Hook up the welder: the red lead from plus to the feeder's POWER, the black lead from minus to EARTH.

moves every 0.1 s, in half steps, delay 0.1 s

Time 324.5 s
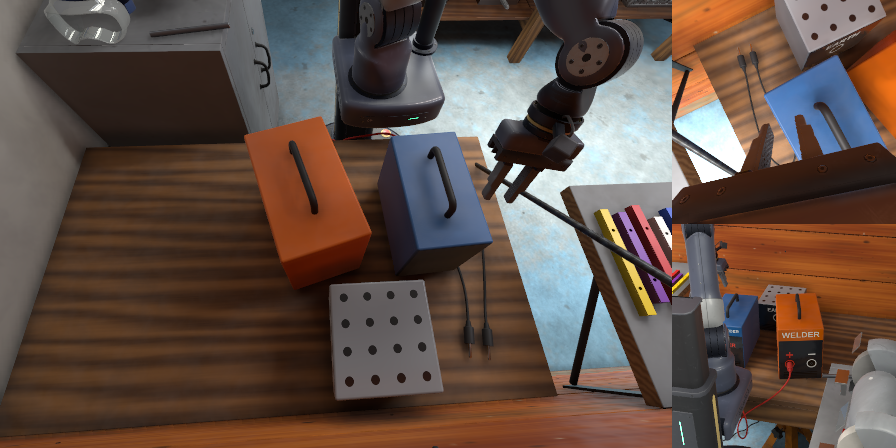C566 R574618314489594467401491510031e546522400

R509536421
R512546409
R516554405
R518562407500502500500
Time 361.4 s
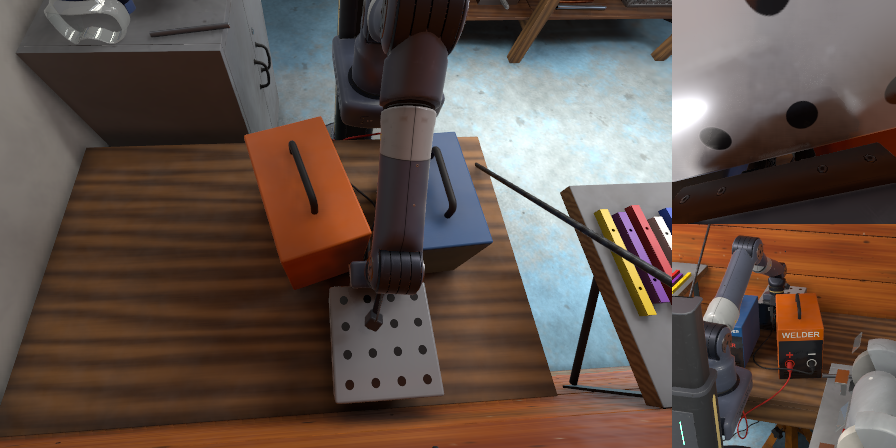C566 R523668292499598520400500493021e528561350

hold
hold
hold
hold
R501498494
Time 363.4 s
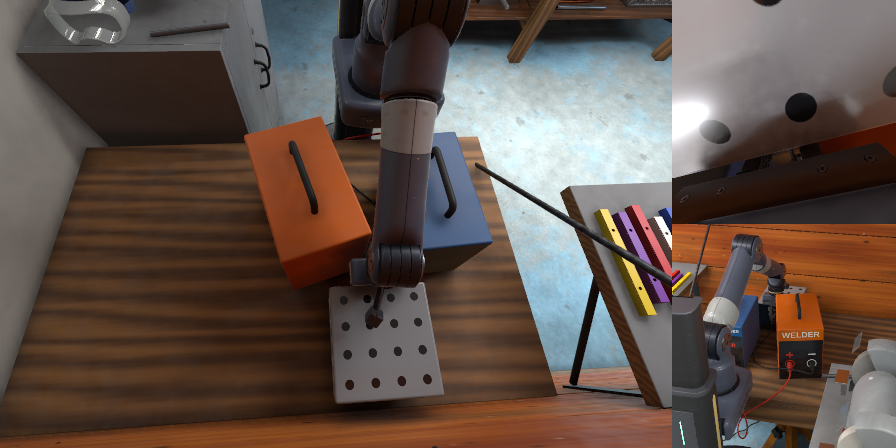C566 R523668292499599515400500493030e528558352

hold
hold
R498500501500500500471
hold
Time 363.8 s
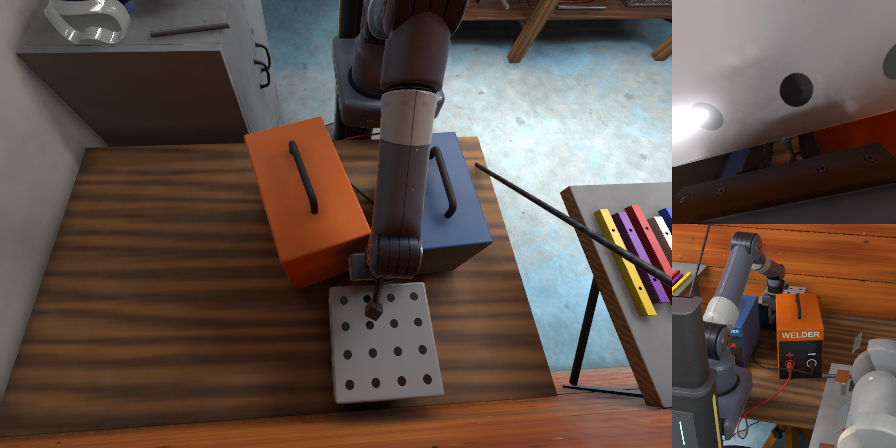C566 R523668294499599512400500493030e528557353

hold
hold
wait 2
R501498494
R502498486
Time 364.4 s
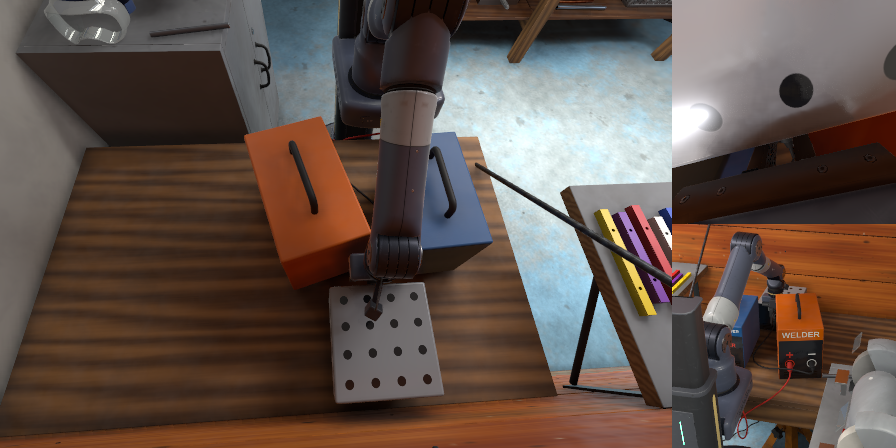C566 R523668294499599512400500493020e528557353

R501498479
R502498470
R501498466
R501496463
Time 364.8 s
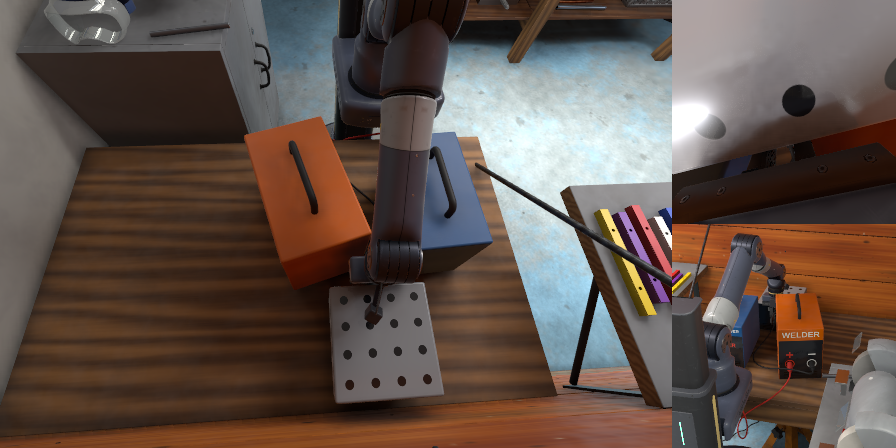C566 R523669292499599515400500493021e528559351

R501496476
hold
hold
R501496492
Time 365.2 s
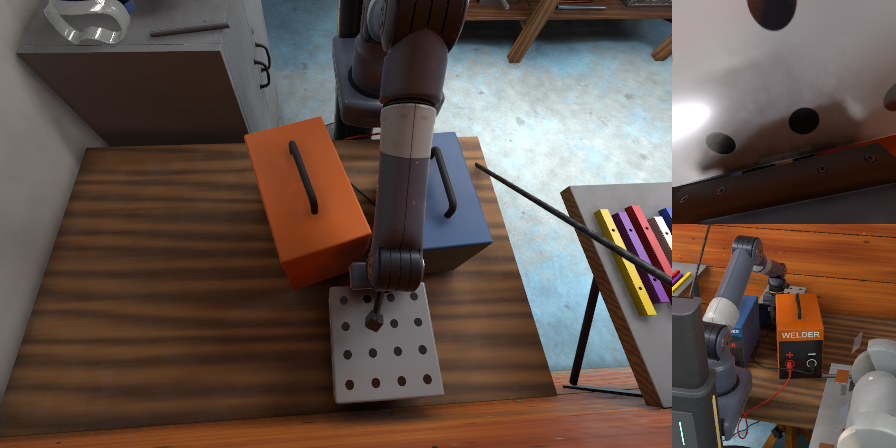C566 R523669290499599515400500493020e528561350

R500496500
R500496503
hold
hold
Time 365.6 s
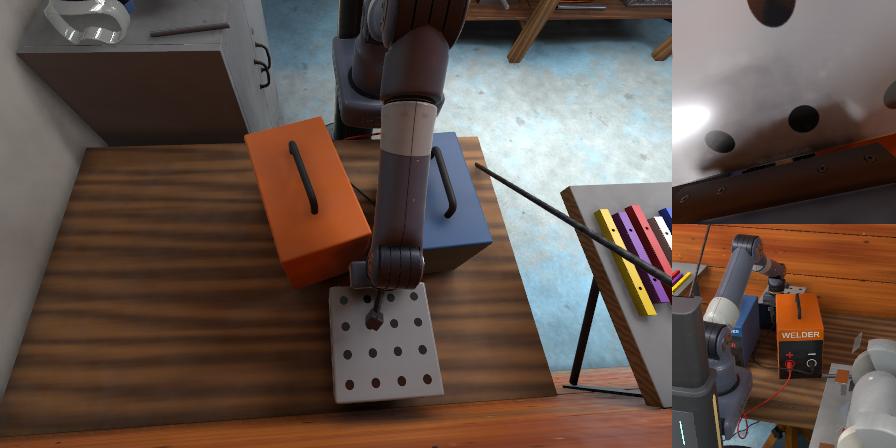C566 R523669290499599513400500493020e528560351

hold
hold
R500496503497500500512
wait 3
R498494501
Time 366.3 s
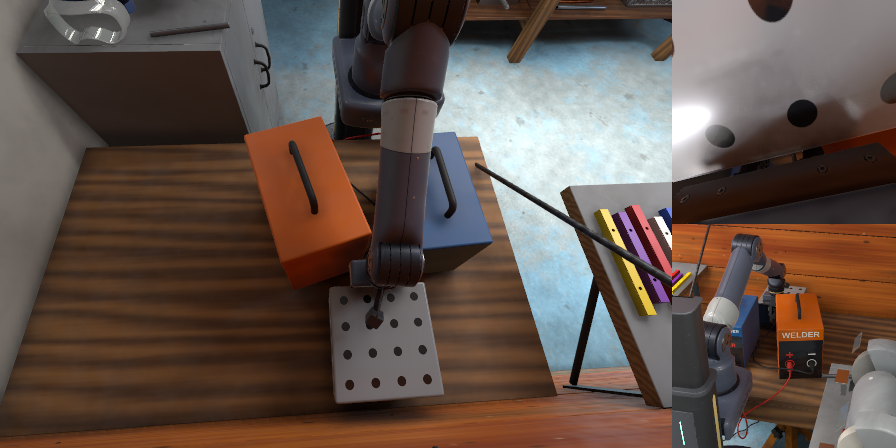C566 R523668290499599512400500493032e528559351

R500486503
R501472504
R499456506
R499438506
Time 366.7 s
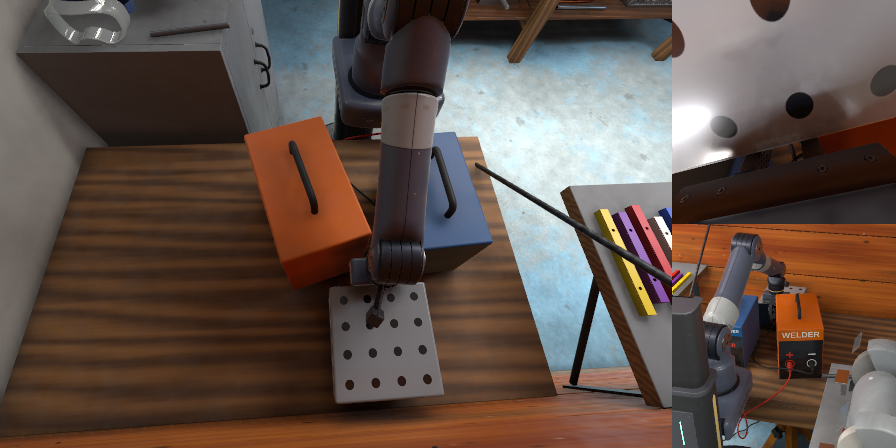C566 R523666291499599512400500493032e528557353

R499424506
R500414503500500500507
R500408503
R500408503500500500514
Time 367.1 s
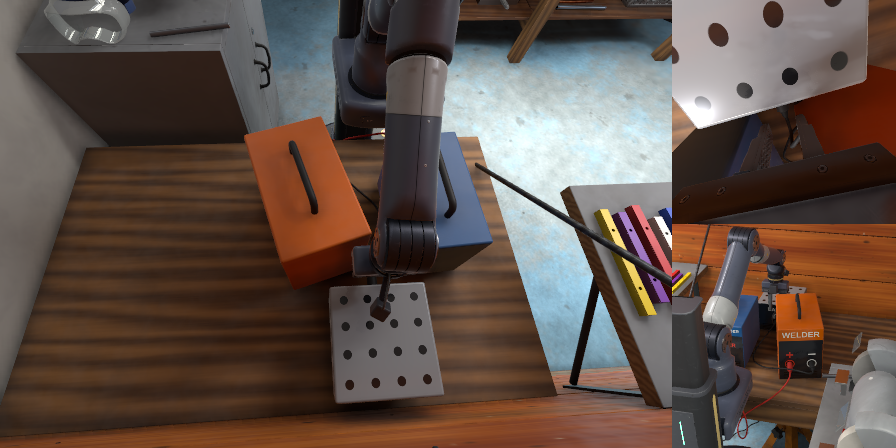C566 R523650291499599512400500493033e528549358

R500406503
R500408503500500500503
R498414501
R498428501
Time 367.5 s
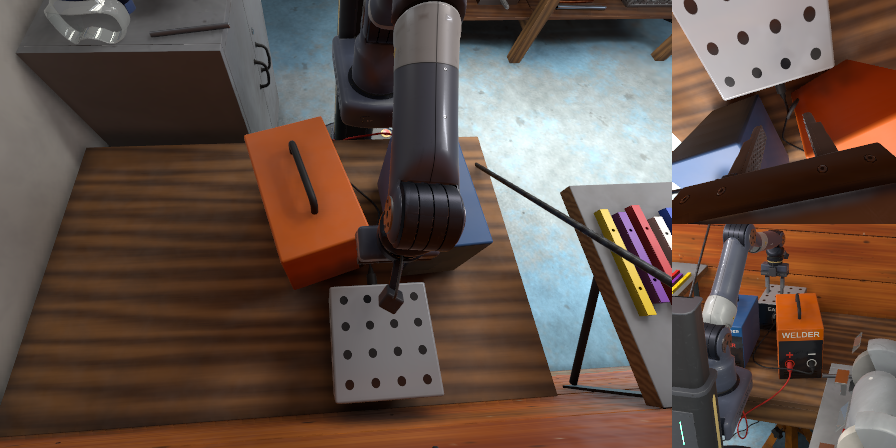C566 R523630291499599512400500493050e529543365

R500450503
R500472503
R498486501
hold
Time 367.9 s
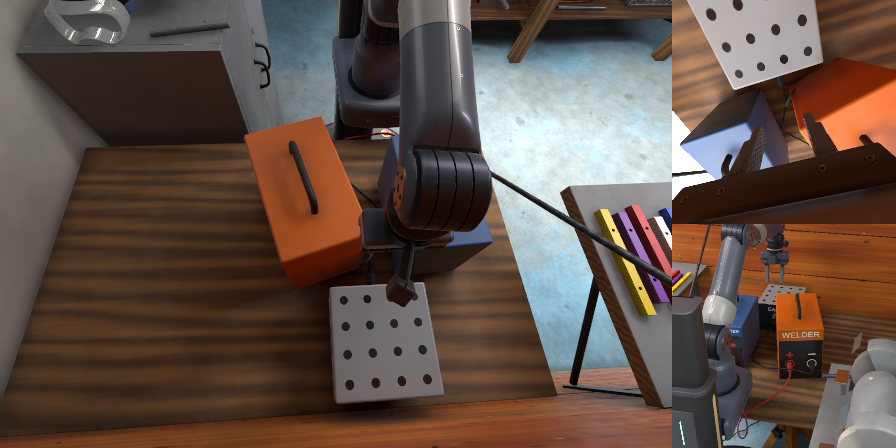C566 R523619291499599512400500493050e529540367

hold
hold
hold
hold
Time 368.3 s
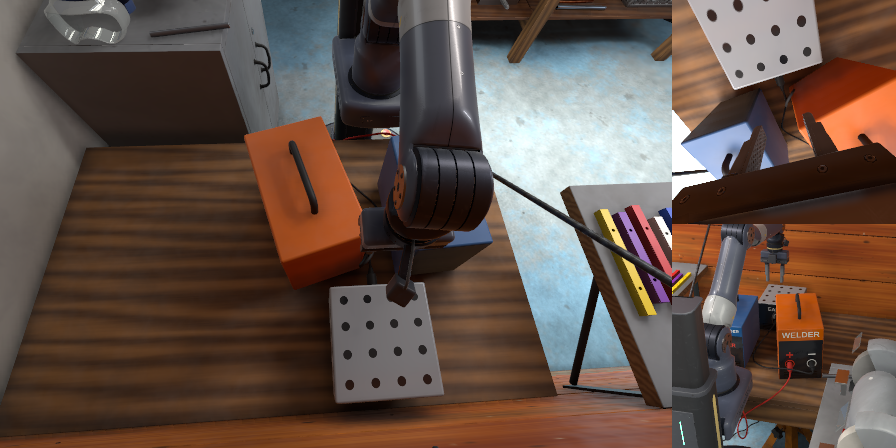C566 R523618291499599512400500493050e529540367

hold
hold
hold
hold
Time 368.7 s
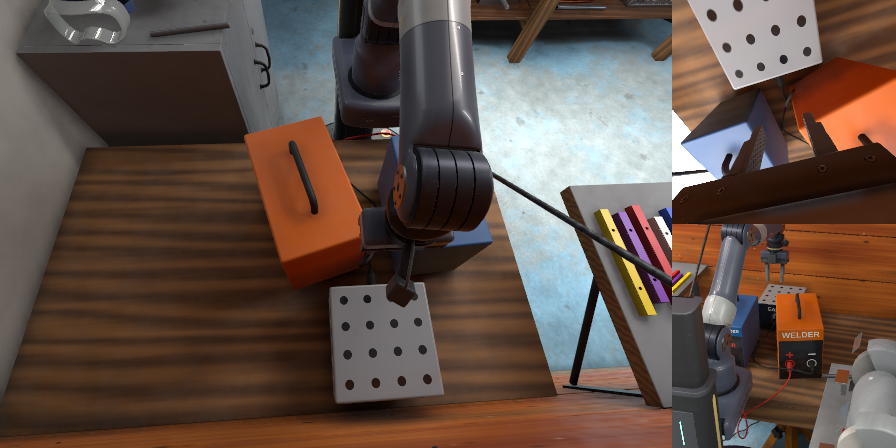C566 R523618291499599512400500493050e529540367

done
